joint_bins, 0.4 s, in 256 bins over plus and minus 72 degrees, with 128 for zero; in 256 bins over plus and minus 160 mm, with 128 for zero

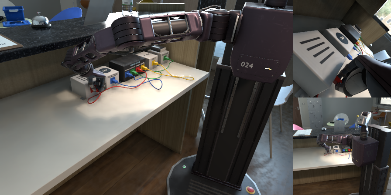R joints 90 40 124 66 30 66 -69, 172 -597 799, -5 0 -100, -98 18 5, 6, tips 11 29 104, 17 50 107, 2 45 105, -11 39 103, -23 40 92. Torso joints 601. Base. Camera 858 -70 1257, -80 -33 -51, -40 91 4

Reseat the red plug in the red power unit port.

133 121 127 142 129 122 127 0 128 128 128 128 128 128 128 128 128 128 128 128 128 128 128 128 128 127 128
